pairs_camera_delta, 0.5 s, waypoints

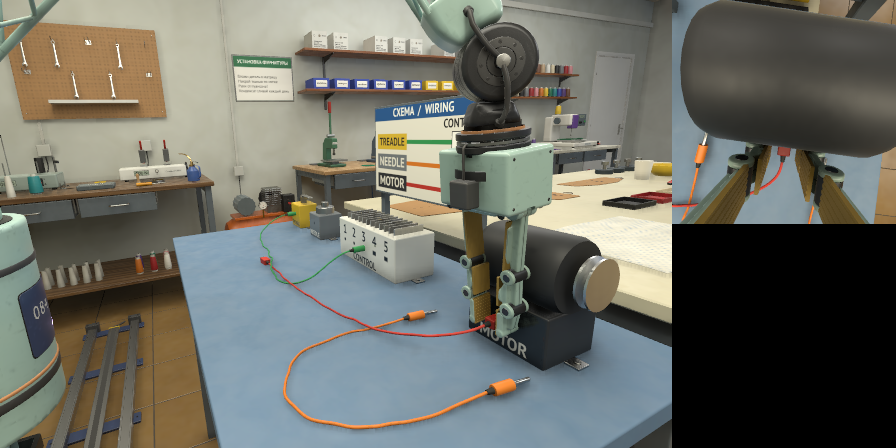R 232 129 551, 12 95 27, 44 20 -88, 36. Camera 334, -4 -97 -24

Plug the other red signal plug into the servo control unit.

position x=-18 y=-19 z=-4 rotation rx=+0.1 ry=-0.1 rz=+0.0 grip=+24
